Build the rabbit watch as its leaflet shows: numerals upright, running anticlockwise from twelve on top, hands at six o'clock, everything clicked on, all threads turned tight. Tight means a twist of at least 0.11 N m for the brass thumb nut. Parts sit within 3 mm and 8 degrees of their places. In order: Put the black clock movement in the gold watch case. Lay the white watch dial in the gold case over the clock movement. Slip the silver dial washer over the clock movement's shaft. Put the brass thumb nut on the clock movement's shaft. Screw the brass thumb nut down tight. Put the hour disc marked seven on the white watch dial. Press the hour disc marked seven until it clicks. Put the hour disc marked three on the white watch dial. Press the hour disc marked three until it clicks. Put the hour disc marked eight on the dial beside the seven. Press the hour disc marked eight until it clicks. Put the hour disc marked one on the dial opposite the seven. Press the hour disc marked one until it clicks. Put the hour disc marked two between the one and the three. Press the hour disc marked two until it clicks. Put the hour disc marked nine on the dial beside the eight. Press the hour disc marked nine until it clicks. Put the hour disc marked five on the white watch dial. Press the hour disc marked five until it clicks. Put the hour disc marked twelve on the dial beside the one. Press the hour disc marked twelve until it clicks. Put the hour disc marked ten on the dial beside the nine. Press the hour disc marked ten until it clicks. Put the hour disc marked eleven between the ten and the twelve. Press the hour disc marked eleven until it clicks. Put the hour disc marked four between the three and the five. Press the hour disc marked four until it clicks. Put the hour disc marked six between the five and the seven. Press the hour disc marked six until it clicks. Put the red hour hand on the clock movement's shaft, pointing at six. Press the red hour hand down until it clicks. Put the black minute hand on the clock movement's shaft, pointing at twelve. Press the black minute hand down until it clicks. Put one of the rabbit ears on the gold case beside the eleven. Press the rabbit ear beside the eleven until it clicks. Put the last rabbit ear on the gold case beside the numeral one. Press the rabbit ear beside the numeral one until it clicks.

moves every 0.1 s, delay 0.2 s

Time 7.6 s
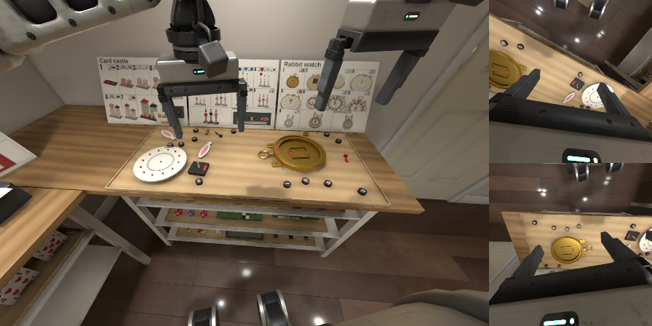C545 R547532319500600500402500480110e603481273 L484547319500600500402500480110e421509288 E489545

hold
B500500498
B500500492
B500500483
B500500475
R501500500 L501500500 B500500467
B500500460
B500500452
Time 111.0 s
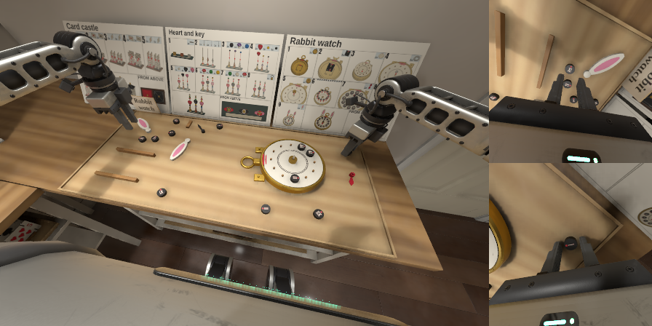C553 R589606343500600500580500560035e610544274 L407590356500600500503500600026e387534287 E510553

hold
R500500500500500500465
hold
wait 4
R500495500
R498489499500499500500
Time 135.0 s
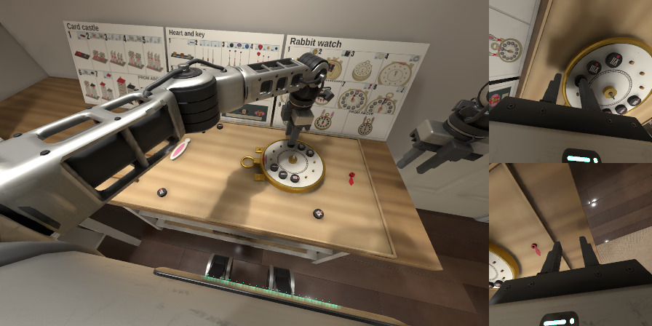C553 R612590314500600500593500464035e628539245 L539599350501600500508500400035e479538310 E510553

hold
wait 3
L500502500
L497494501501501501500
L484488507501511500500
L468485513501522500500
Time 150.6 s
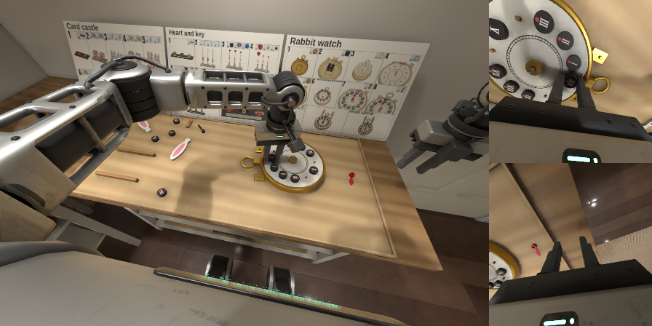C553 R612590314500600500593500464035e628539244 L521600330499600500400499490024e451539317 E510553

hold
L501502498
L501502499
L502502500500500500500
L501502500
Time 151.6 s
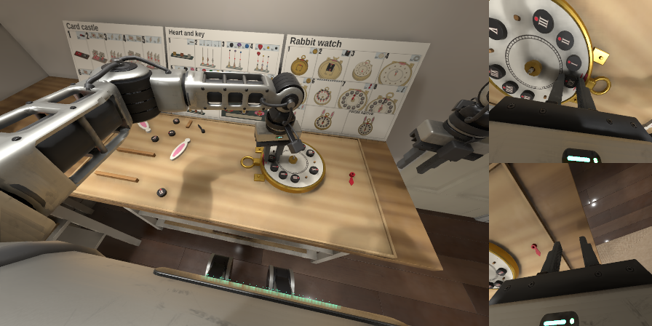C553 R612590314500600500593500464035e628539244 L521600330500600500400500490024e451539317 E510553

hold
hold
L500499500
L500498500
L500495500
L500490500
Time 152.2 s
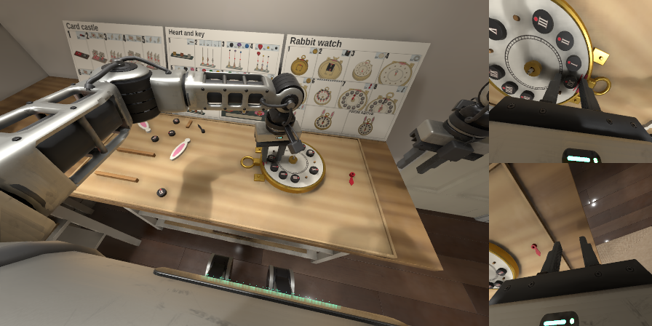C553 R612590314500600500593500464035e628539244 L521600330500600500400500490035e451539317 E510553

L495490500
L485496499
L484502499
L491505500
L498508500
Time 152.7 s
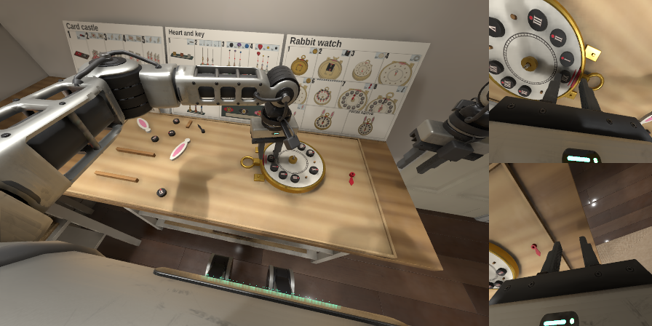C553 R612590314500600500593500464035e628539244 L517597329500600500401500490035e448537317 E510553

L500511499
L500513499
L500513499
L500512499499500501500
hold
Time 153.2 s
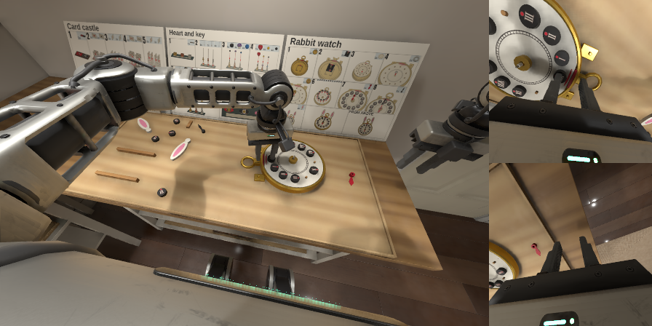C553 R612590314500600500593500464035e628539245 L517599330501600501401501490034e445538318 E510553

hold
L500503499
L497494500499499502500
L485488506500493501500
L469486513500485500500
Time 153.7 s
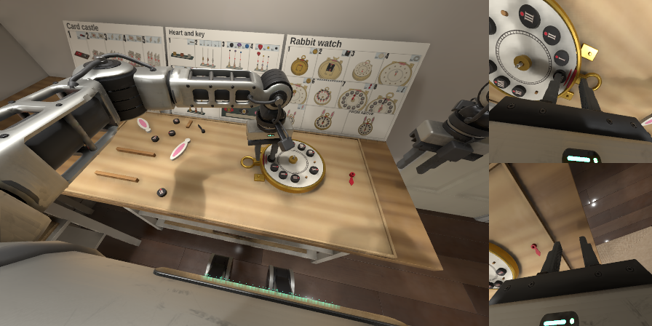C553 R612590314500600500593500464035e628539244 L516598329500600500401500489035e445537317 E510553

L456491518500480500500
L450495522500477500500
L448497523500475500500
L447498523499475501500
L446499523499475501500
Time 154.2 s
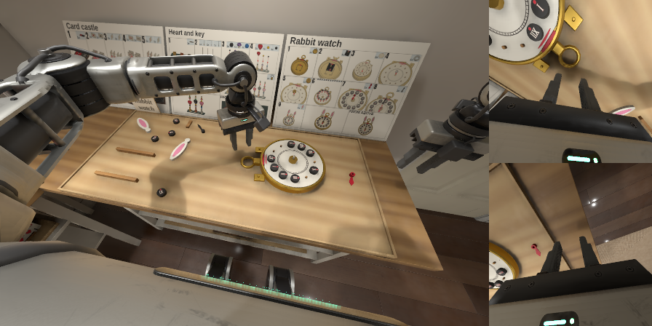C553 R612590314500600500593500464035e628539244 L495593338501600500410501457035e429535315 E510553

L446500523500475500500
L447501522500475500500
L447502522500475500500
L447503523500475501500
L447504523500475501500
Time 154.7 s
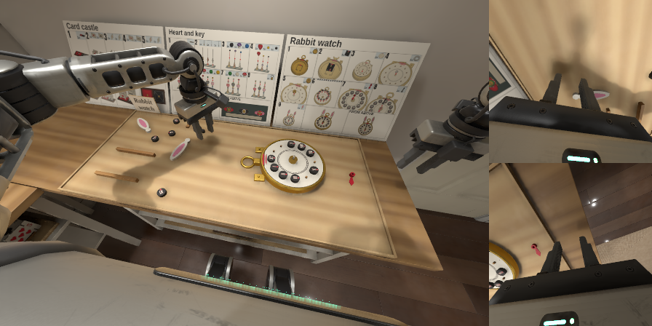C553 R612590314500600500593500464035e628539244 L463593351501600500444500417035e407534306 E510553

L448505522500476500500
L451506521501478500500
L460509517501482501500
L470512513500486501500
L484513507500492500500
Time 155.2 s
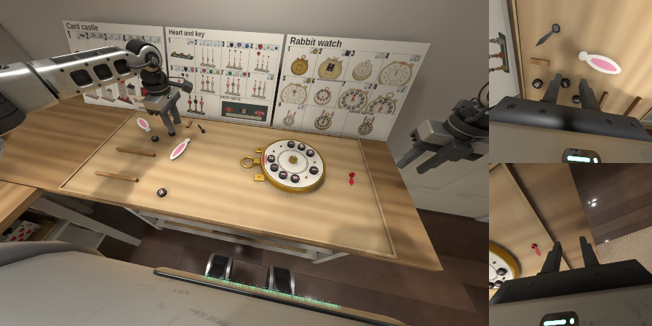C553 R612590314500600500593500464035e628539244 L437596362500600500481500402035e400535301 E510553

L495512502
L500507500
hold
L501500500
hold
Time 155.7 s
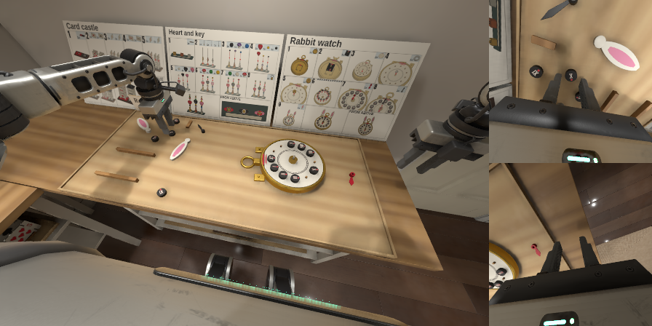C553 R612590314500600500593500464035e628539244 L431601364500600500491500400035e400537300 E510553

hold
L501505499
L502509499
L501512499
L500512500
L500508500
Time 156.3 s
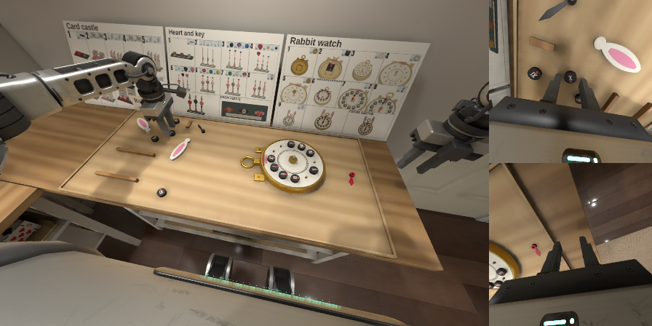C553 R612590314500600500593500464035e628539244 L432603364500600500491500400035e400538300 E510553

hold
hold
L500500500500500500465
hold
hold
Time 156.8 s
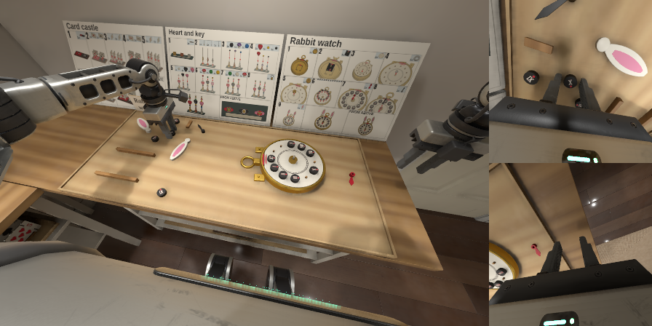C553 R612590314500600500593500464035e628539244 L432607364500600500491500400030e400539301 E510553

hold
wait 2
L500495500
L502489499500498500500
L513481497500490500500
L526477495500480500500
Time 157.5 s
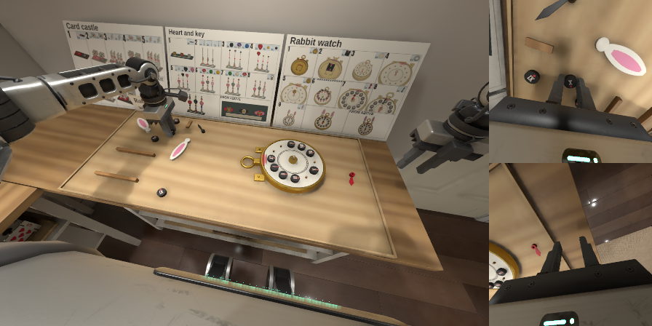C553 R612590314500600500593500464035e628539244 L432605364500600500491500400024e400539300 E510553

L540479492500468500500
L550483489500459500500e516492513
L555488488500455500500e521495515
L556491487499454500500
L556493487499454500500
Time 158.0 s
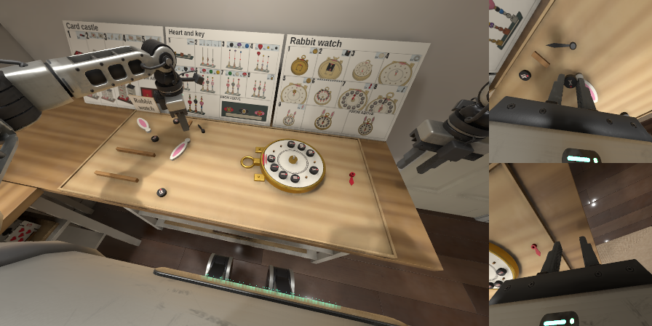C553 R612590314500600500593500464035e628539244 L455594359500600501552501414024e407535306 E510553

L556495488500454500500
L555496488500454500500
L555497488500454499500
L555498488500454500500
L556499488500454500500
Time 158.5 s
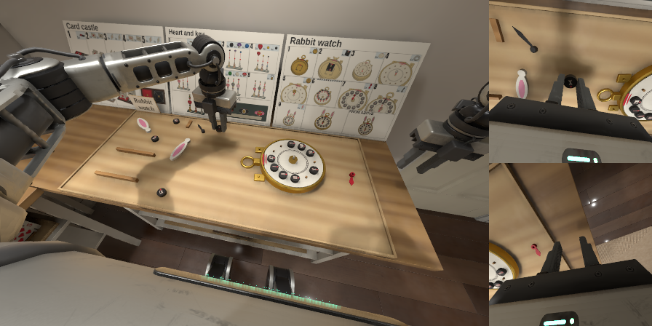C553 R612590314500600500593500464035e628539244 L486591353500600500599500485024e425536314 E510553

L556500488501454500500
L555501488501454500500
L554503488500455500500
L551504488500457499500
L543506490500464499500
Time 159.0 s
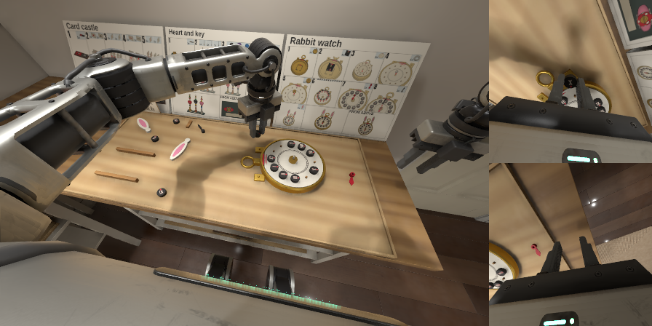C553 R612590314500600500593500464035e628539244 L513591347500600500581500559024e445537317 E510553

L533509493500473500500
L518511496500485500500
L505511499501495499500
L499507501
L499503500500500500500
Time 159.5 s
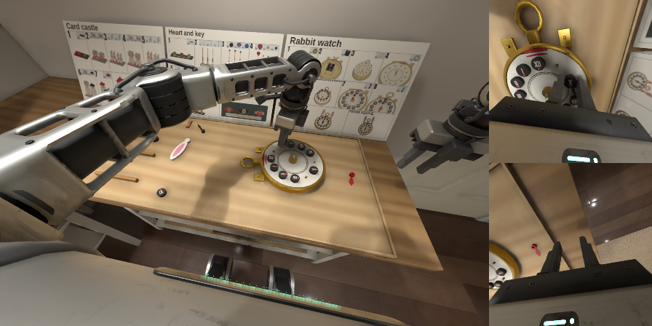C553 R612590314500600500593500464035e628539244 L531596343500600500542500591024e465540315 E510553

hold
hold
hold
L500502500500499500500
L499505500
L499508500
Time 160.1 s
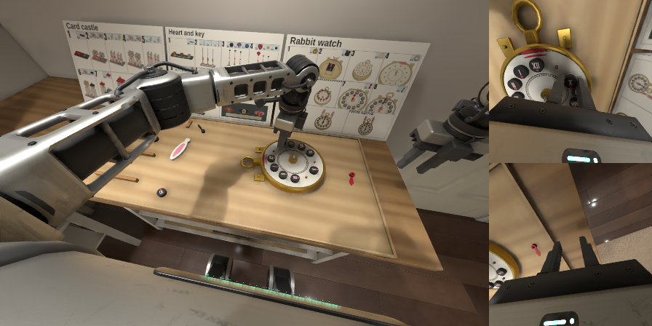C553 R612590314500600500593500464035e628539244 L531597343500600500542500591024e464541315 E510553

L500508501
L500505500
hold
hold
L500500500500500501511
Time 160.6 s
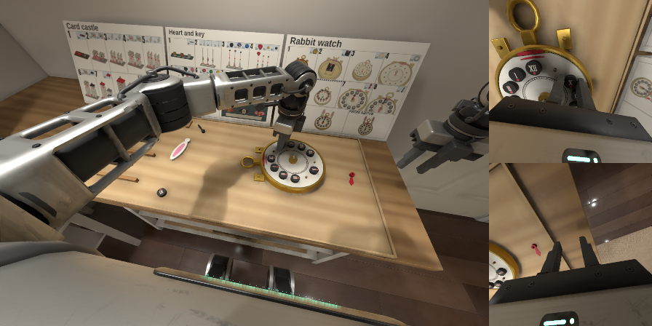C553 R612590314500600500593500464035e628539244 L531600343500600500541500591024e465542315 E510553

hold
L500499500
L500497500
L500493500
L501490502
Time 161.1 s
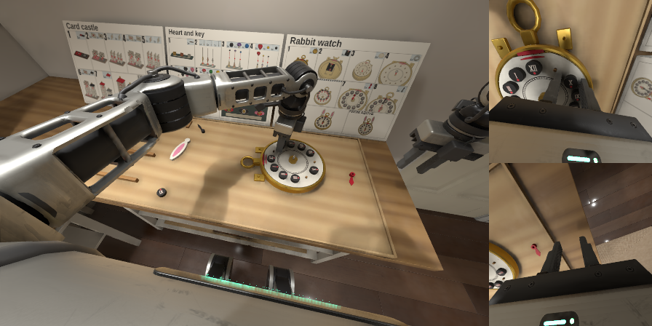C553 R612590314500600500593500464035e628539244 L531600343499600500541500591035e465542314 E510553

L504493510
L508499516
L506504511
L502506504500500499500
L500509501
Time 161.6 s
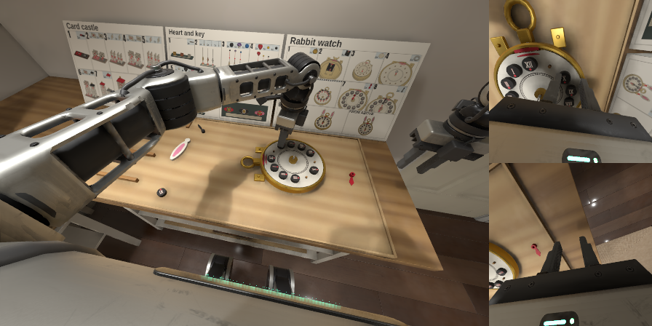C553 R612590314500600500593500464035e628539244 L533597348499600500541500591035e470540313 E510553

L499512500
L499513500
hold
hold
L499503500
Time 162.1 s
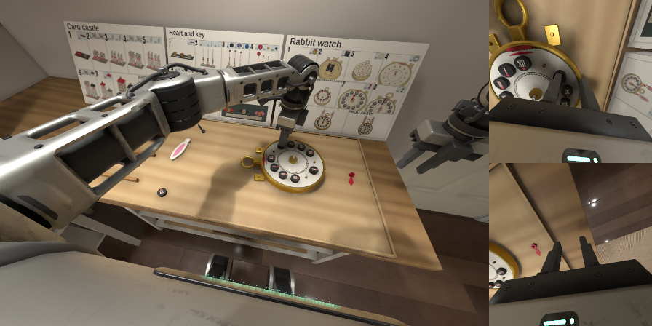C553 R612590314500600500593500464035e628539245 L533599348500600500541500591035e470540314 E510553

L497494501501501500500
L483489506501510500500
L467487511501520500500
L454491516500527500500
L447495518499532500500
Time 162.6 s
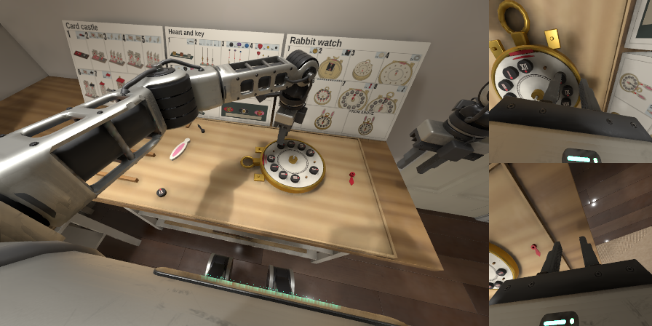C553 R611590314500600500593500464035e628539244 L530596349500600500547500588035e466539315 E510553

L444497519500534500500
L444497519500535500500
L444498519500535500500
L444500520500534500500
L444500520500534500500
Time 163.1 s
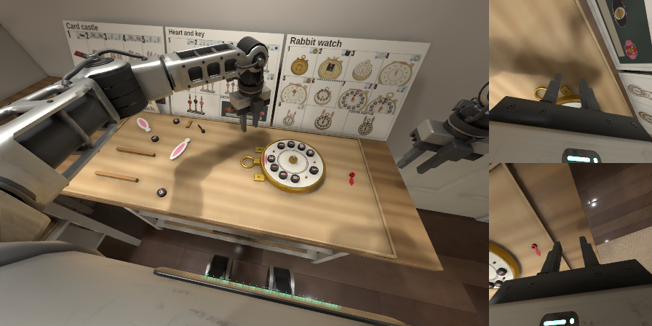C553 R612590314500600500593500464035e628539244 L501593358500600500588500547035e442537317 E510553

L444500519500535501500
L444501519500535501500
L444502520500535500500
L445503519500535500500
L445504519500534500500
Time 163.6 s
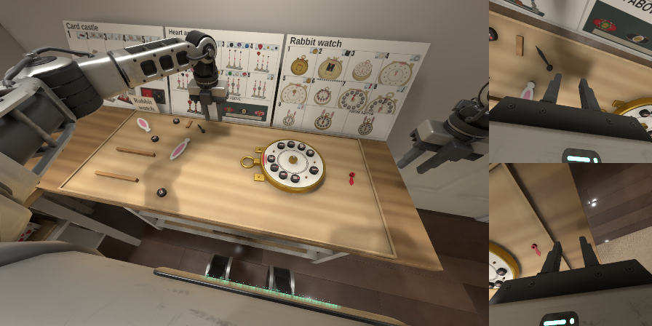C553 R612590314500600500593500464035e628539244 L467593370500600500597500476035e421535313 E510553

L446505519500533500500
L448507518500532500500
L457509514501527501500
L468512511501521501500
L483513506500512500500
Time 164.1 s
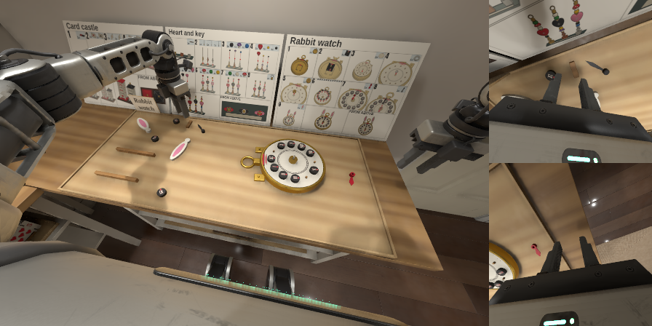C553 R612590314500600500593500464035e628539244 L440596379501600499569499428035e417536311 E510553

L496512502
L501507500
hold
hold
hold
